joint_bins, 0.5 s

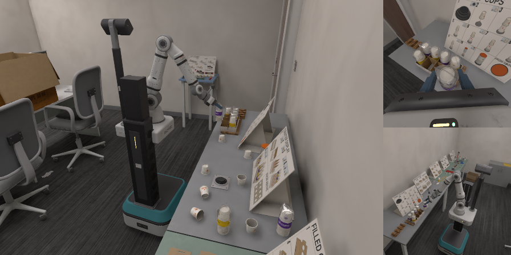R joints 77 11 141 -49 -27 -153, 246 -445 990, 50 -59 -64, -76 -65 1, 51. Torso joints 485. Base. Camera -1353 -864 1606, 84 33 -43, 37 -93 -1

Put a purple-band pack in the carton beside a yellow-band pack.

93 133 117 127 134 135 97 128 128 128 128
